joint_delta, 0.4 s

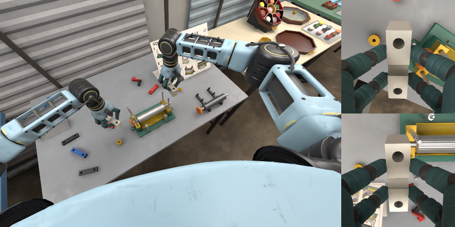R joints 79 24 -89 76 81 -84 -57, 536 -101 240, 0 0 -100, -34 94 0, 17, tips 18 -17 129, 19 17 129, -19 17 130, -19 -17 130. L joints 48 50 -66 106 -118 87 11, 437 209 177, 0 0 -100, 77 -64 0, 17, tips 18 17 130, 19 -17 130, -19 -17 130, -19 17 130. Torso joints 910. Base. Camera 118 -13 741, 46 -10 -88, -21 -98 0

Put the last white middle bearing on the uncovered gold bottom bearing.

R500502500502500499501485t500519491i500467480m500466479r500534480 L602402483498545591284486t500480491i500534479m500535478r500466480 B500500500
